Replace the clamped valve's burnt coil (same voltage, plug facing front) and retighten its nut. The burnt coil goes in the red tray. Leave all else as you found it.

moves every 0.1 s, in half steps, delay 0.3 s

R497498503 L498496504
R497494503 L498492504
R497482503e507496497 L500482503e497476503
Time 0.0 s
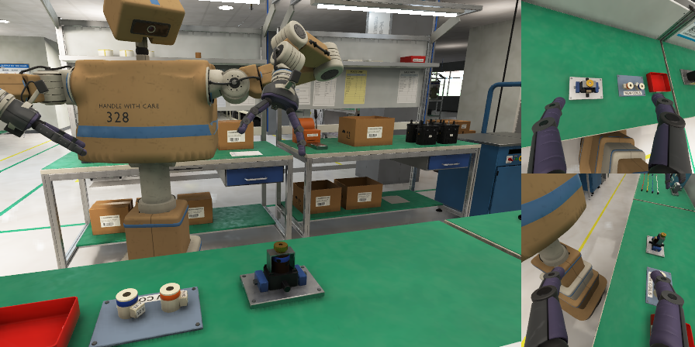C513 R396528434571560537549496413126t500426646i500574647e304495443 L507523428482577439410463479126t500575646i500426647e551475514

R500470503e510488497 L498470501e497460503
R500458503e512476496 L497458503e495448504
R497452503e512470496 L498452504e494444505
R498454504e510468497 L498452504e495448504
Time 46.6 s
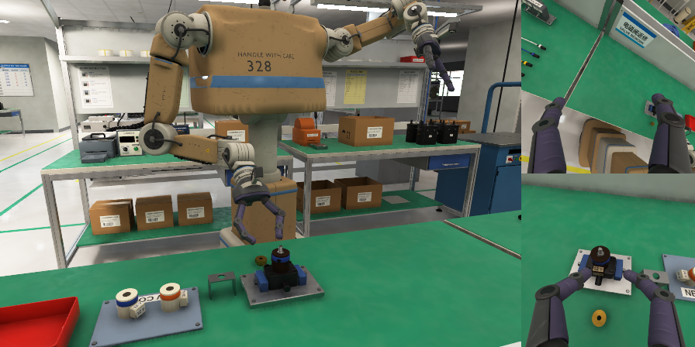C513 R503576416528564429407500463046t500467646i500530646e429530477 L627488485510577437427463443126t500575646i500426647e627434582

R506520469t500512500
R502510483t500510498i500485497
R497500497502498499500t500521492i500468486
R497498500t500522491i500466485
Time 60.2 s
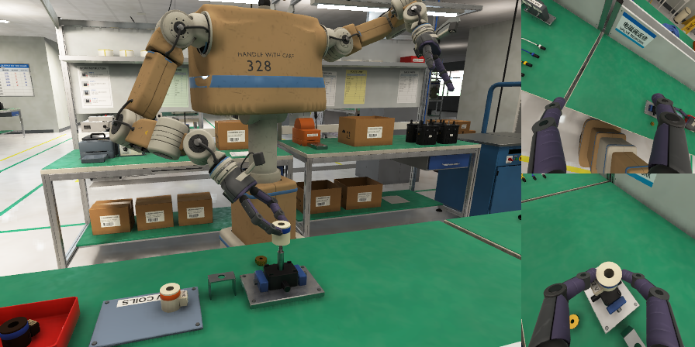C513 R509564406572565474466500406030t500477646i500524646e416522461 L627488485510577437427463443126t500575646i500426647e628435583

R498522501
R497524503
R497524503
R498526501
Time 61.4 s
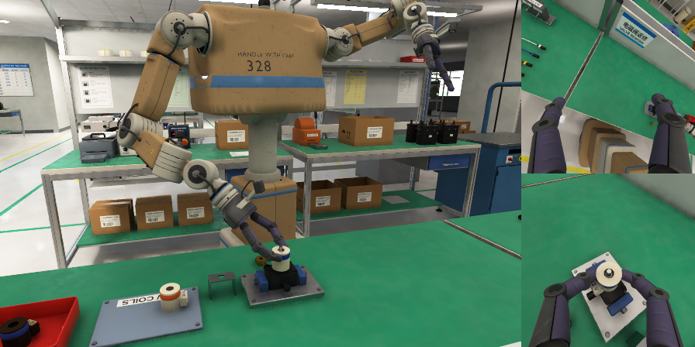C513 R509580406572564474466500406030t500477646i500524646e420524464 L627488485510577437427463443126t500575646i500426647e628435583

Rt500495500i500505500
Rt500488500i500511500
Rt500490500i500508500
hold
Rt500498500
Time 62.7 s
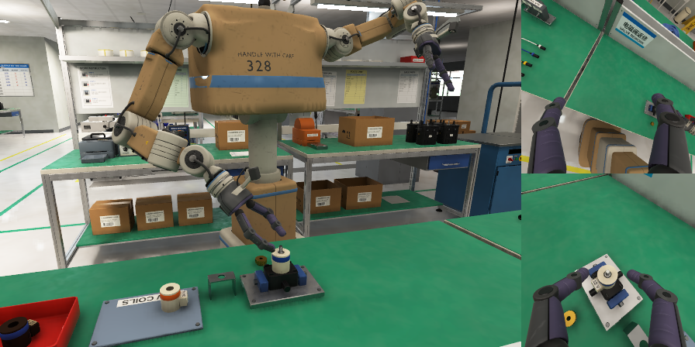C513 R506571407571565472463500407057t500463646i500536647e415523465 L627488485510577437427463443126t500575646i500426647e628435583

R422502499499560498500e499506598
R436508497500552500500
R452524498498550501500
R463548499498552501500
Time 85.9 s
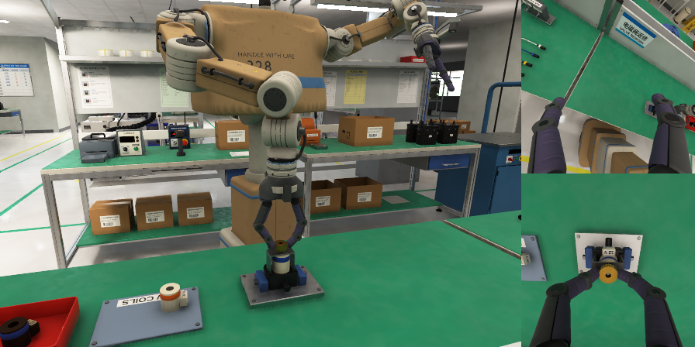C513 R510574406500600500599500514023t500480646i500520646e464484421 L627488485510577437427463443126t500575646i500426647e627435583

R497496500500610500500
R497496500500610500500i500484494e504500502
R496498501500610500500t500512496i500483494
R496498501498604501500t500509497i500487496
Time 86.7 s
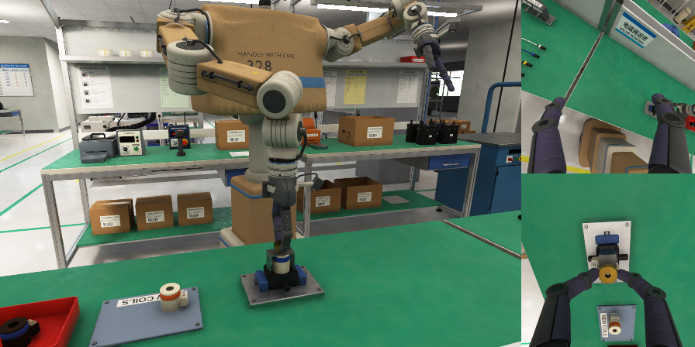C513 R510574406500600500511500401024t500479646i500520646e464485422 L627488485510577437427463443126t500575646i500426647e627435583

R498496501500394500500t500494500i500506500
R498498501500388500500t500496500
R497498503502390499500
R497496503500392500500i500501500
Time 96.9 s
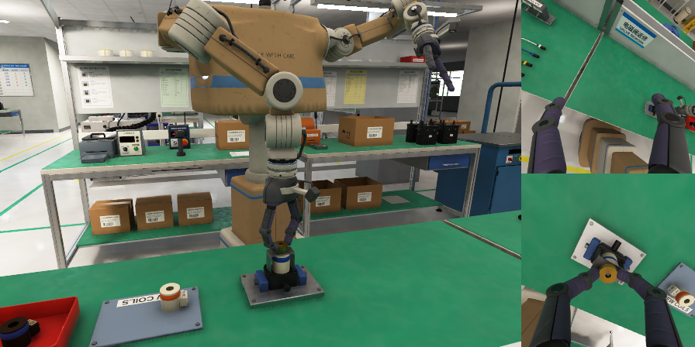C513 R510574406500600500420500439023t500480646i500520646e469469419 L627488485510577437427463443126t500575646i500426647e627435583

R497498503500612500500t500518493i500475490
R497498503500610500500
R497498503500610500500i500476490
R497498503500612500500t500517493
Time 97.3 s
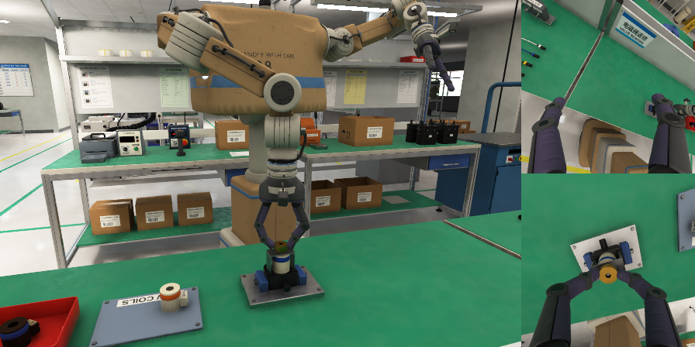C513 R510575406500600500402500519023t500480646i500520646e467474419 L627488485510577437427463443126t500575646i500426647e627435583

R498498501500612500500
R498498501500610500500
R498498501500612500500
R498498501500610500500
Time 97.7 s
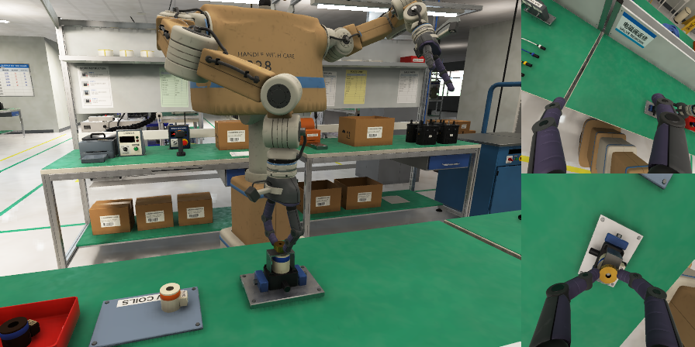C513 R510575406500600500448500585023t500480646i500520646e465479420 L627488485510577437427463443126t500575646i500426647e627435583

R498498501500612500500
R498498501500612500500e503504503
R498498501497612500500
R498498501497610500500e503498500
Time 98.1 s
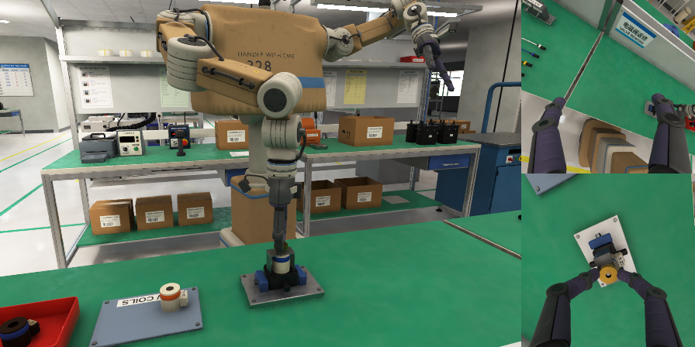C513 R510575406500600501528500596023t500481645i500520646e464484421 L627488485510577437427463443126t500575646i500426647e627435583

R500498500500610500500e508492501
R499498498502610499500
R499498498499612498500e501502502
R497498500499612498500e502498499
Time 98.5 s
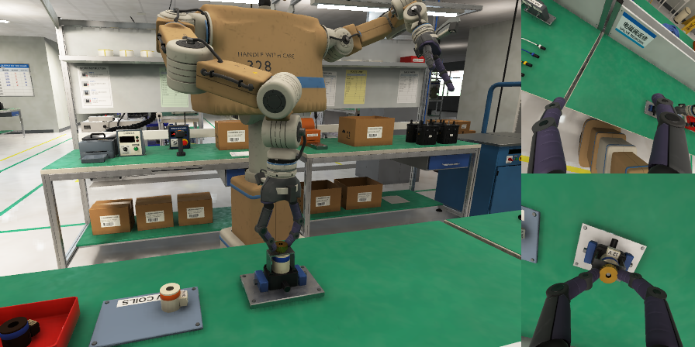C513 R510575406500600500590500544023t500480645i500520646e464485421 L627488485510577437427463443126t500575646i500426647e627435583

R497498500500612500500e506496501
R497498500500612500500
R497498500500612500500e504500502
R497498500500610500500
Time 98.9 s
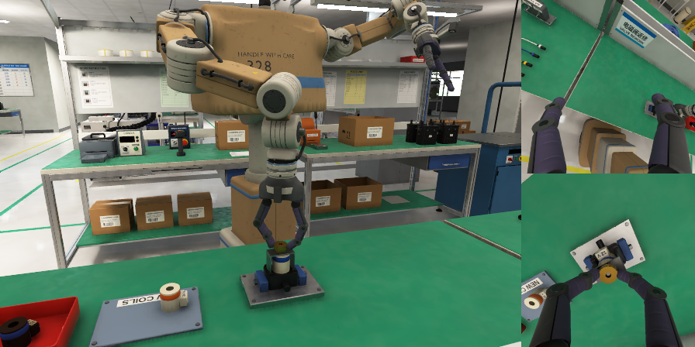C513 R510575406500600500593500463023t500480645i500520646e464485421 L627488485510577437427463443126t500575646i500426647e627435583

R497498500500612500500
R496496498499584498500t500509497i500488496
R494496499498540501500t500501500i500500501
R496496501498482501500t500498500i500502500
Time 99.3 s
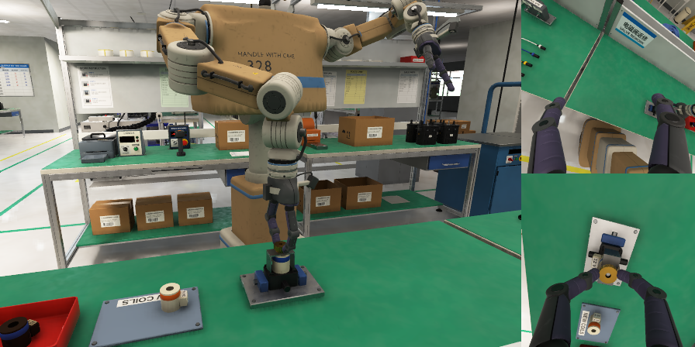C513 R510575406500600500535501406023t500480646i500520646e464485422 L627488485510577437427463443126t500575646i500426647e627435583

R496496501500430500500t500496500i500504500e505482493
R496496501502400499500t500495500i500505500
R498498501500390500500t500495500i500506500
R498498501500388500500i500503500
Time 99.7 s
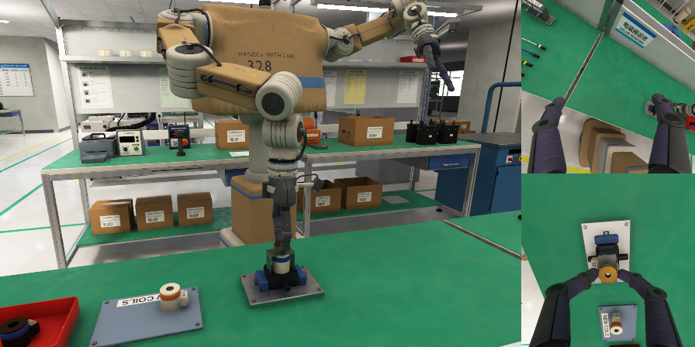C513 R510575406500600500522500402027t500478646i500522646e464487422 L627488485510577437427463443126t500575646i500426647e627435583

R497496503500390500500t500499500i500502500
R497496503502388499500
R496498501502392499500e509474495
R497498503500390500500
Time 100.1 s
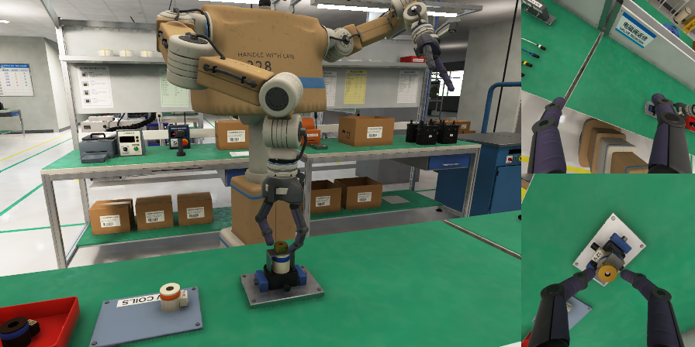C513 R510575406500600500586500449038t500472646i500527646e464483421 L627488485510577437427463443126t500575646i500426647e627435583

R498496501500390500500
R498498501500390500500
R496498501500392500500
R496496501500390500500
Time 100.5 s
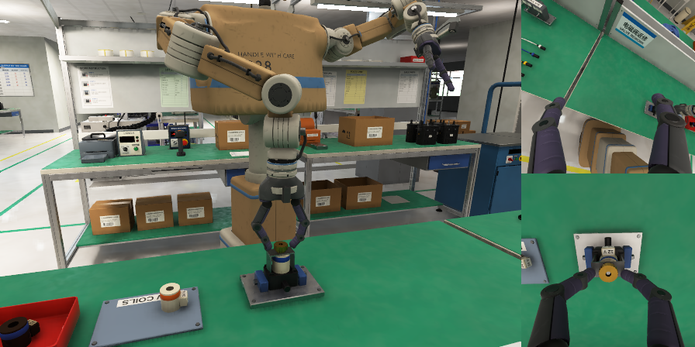C513 R510575406500600500595500530038t500473646i500527646e465478419 L627488485510577437427463443126t500575646i500426647e627435583

R498496501500390500500
R498498501500390500500
R497498503500388500500e515476503
R497496503502390499500
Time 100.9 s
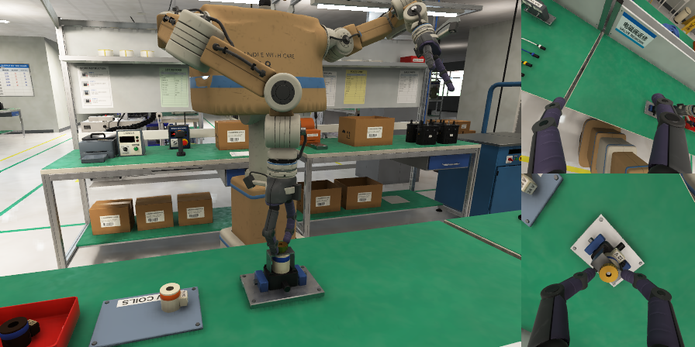C513 R510574406500600500543500590038t500473646i500527646e467474419 L627488485510577437427463443126t500575646i500426647e627435583

R496496501500390500500e504494502
R497498503500390500500
R496498501500390500500e504500502
R498496501500392500500e500502503
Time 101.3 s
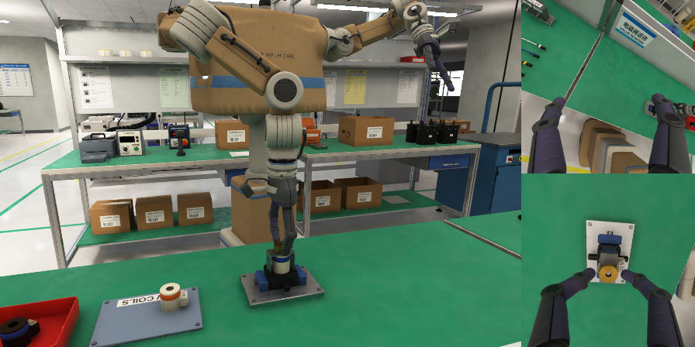C513 R510574406500600500462500592038t500473646i500527646e470469419 L627488485510577437427463443126t500575646i500426647e627435583

R498498501500392500500e500506503
R498498501502390499500e504504502
R496498501502390499500e503502500
R496498501500392500500e500500503
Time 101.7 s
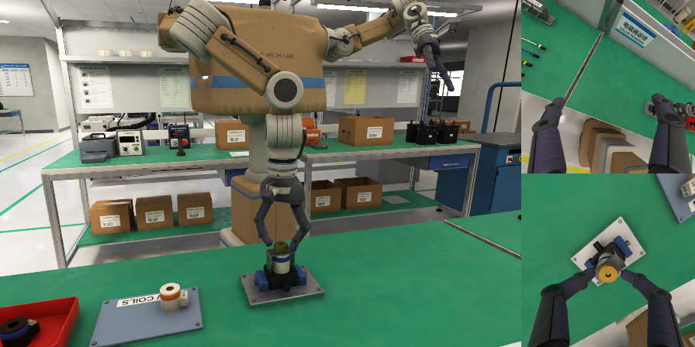C513 R510574406499600500406499535038t500473646i500527646e470469419 L627488485510577437427463443126t500575646i500426647e627435583

R497498503499390498500e503500500
R498498501500388500500t500505500i500490500
R497498500500390500500
R498496501500414500500t500505500i500496500
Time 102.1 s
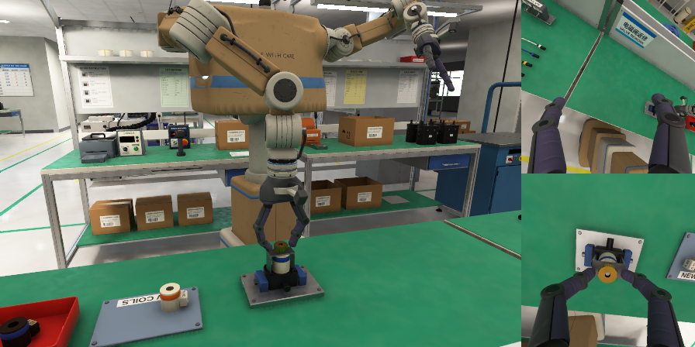C513 R510575406500600500411500454038t500473646i500527646e470469419 L627488485510577437427463443126t500575646i500426647e627435583

R497498503500460500500t500505500
Rt500507498i500489497
R496498501t500521491i500467484
Rt500532482i500452469
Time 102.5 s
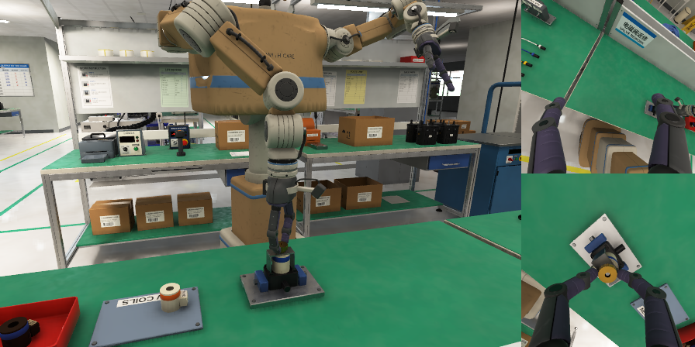C513 R510575406499600500460500408027t500477646i500521647e472466420 L627488485510577437427463443126t500575646i500426647e627435583

Rt500533481i500453468
R496496501500506500500t500531484i500455472
R496496501500544500500t500529485i500457474
R497498500499584498500
R497498500499602498500t500528486i500458475
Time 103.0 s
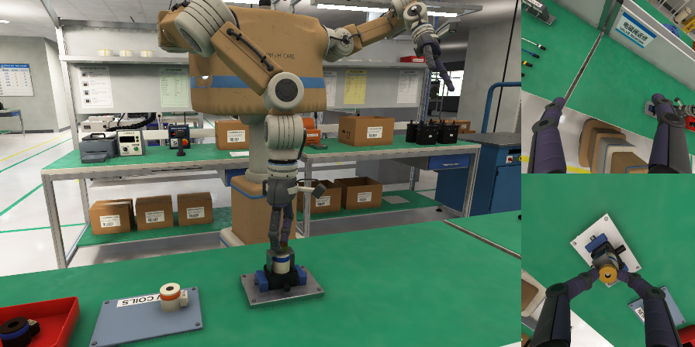C513 R510575406499600500461500408022t500480645i500519646e473466420 L627488485510577437427463443126t500575646i500426647e627435583

R497498503500608500500
R497498503500610500500i500459476
R498496501500612500500
R498498501500612500500
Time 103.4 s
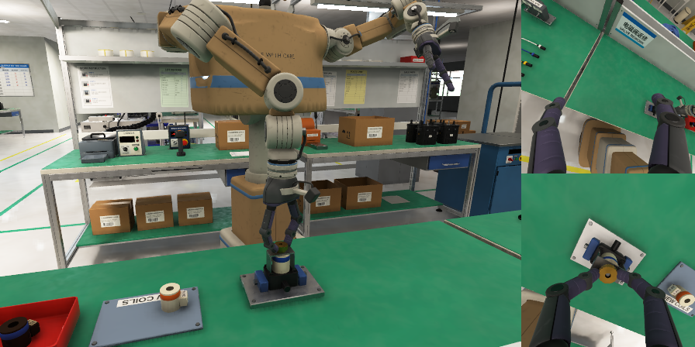C513 R510575406500600500420500439022t500480645i500519646e470469419 L627488485510577437427463443126t500575646i500426647e627435583

R498498501499612498500
R498496501499612498500
R498498501500614500500
R498498501500612500500
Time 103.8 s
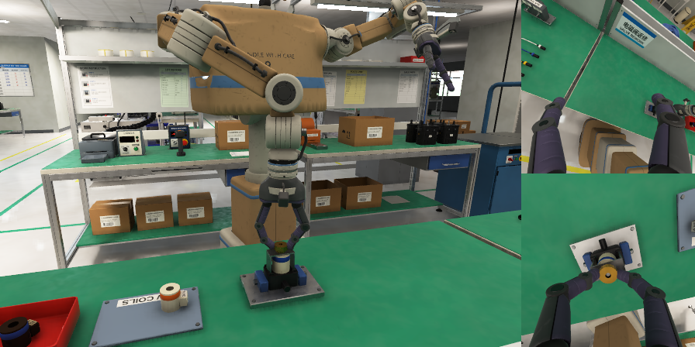C513 R510575406499600500402499518022t500481645i500519646e468474419 L627488485510577437427463443126t500575646i500426647e627435583

R498498501499610498500
R498498501499610498500
R498496501500610500500
R498498501500608500500
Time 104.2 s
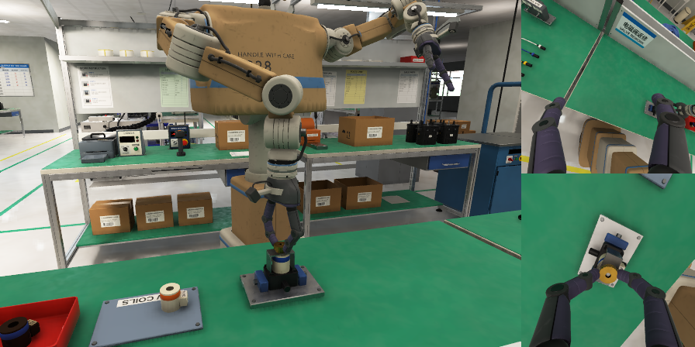C513 R510575406499600500448499586022t500480645i500519646e466479420 L627488485510577437427463443126t500575646i500426647e627435583

R498498501500610500500
R498496501499612498500e500508503
R498498501499612498500
R497498500500610500500e507502502
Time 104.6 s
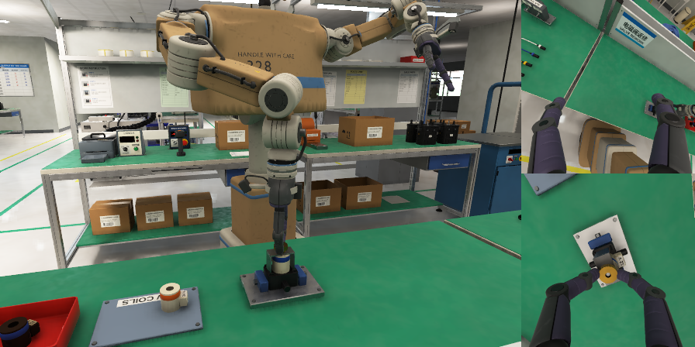C513 R510575406500600500528500596022t500480645i500519646e464484421 L627488485510577437427463443126t500575646i500426647e627435583

R497496500500606500500e507494499
R497498500500590500500
R497498500500572500500e506498501
R497496500500560500500
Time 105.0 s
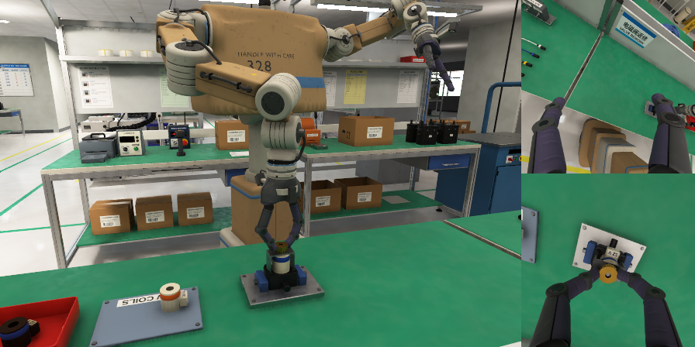C513 R510575406500600500590500544022t500480645i500519646e464485422 L627488485510577437427463443126t500575646i500426647e627435583

R497496500500558500500
R497498500500558500500e504498502
R497498500498558501500
R497496500498558501500e504496502
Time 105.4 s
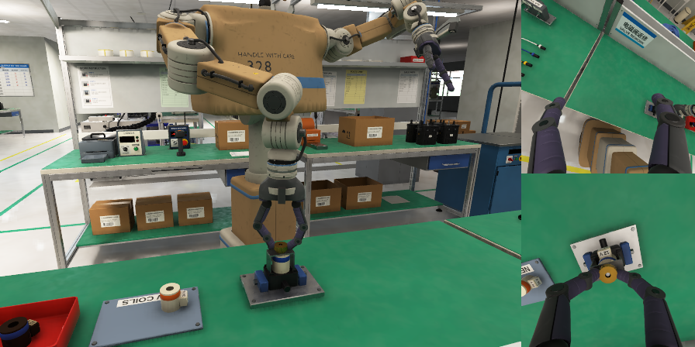C513 R510575406500600500599500488022t500480645i500519646e464485421 L627488485510577437427463443126t500575646i500426647e627435583

R497496500499556498500e503492497
R497498500499536498500
R497498500500514500500
hold
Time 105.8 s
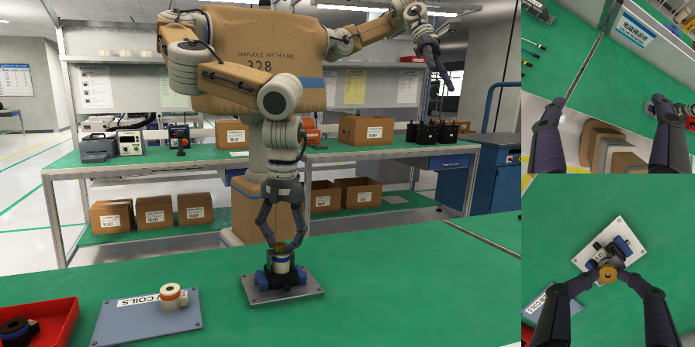C513 R510575406500600500585500448022t500480645i500519646e464485422 L627488485510577437427463443126t500575646i500426647e627435583

hold
R497496500500498500500t500521491i500467484
Rt500508497i500488496
R497496500500498500500t500499500i500501500
